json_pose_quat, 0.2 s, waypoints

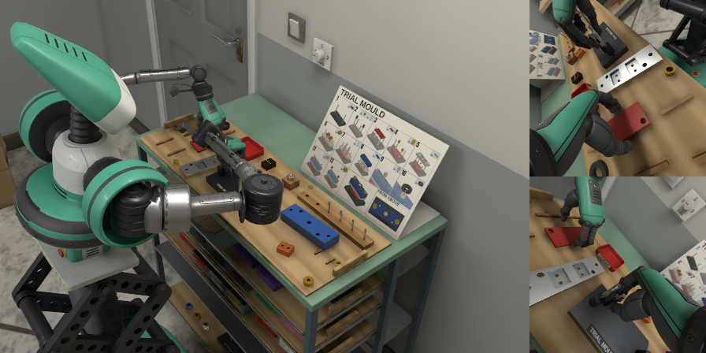R 482 51 75, 9 2 -100, 94 34 9, 5, tips 15 36 124, 24 55 126, 6 57 125, -10 41 61, -21 40 55. L 538 268 43, 0 25 -97, 1 97 25, 64, tips 15 -8 124, 24 -87 126, 7 -86 126, -10 -40 66, -21 -39 59. Base. Camera -306 -1141 1121, 49 63 -61, 79 -61 0
{"right": {"position": [0.482, 0.051, 0.075], "rotation": [0.029, 0.574, 0.818, 0.034], "gripper": 0.005, "thumb": [0.015, 0.036, 0.124], "index": [0.024, 0.055, 0.126], "middle": [0.006, 0.057, 0.125], "ring": [-0.010, 0.041, 0.061], "little": [-0.021, 0.040, 0.055]}, "left": {"position": [0.538, 0.268, 0.043], "rotation": [0.001, 0.005, 0.992, 0.125], "gripper": 0.064, "thumb": [0.015, -0.008, 0.124], "index": [0.024, -0.087, 0.126], "middle": [0.007, -0.086, 0.126], "ring": [-0.010, -0.040, 0.066], "little": [-0.021, -0.039, 0.059]}, "base": [0.000, 0.000, 0.000]}

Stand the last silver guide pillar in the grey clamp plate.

{"right": {"position": [0.482, 0.052, 0.085], "gripper": 0.013, "thumb": [0.015, 0.031, 0.124], "index": [0.024, 0.061, 0.126], "middle": [0.006, 0.062, 0.125], "ring": [-0.011, 0.041, 0.060], "little": [-0.021, 0.040, 0.056]}, "left": {"position": [0.538, 0.267, 0.025], "little": [-0.021, -0.039, 0.060]}}
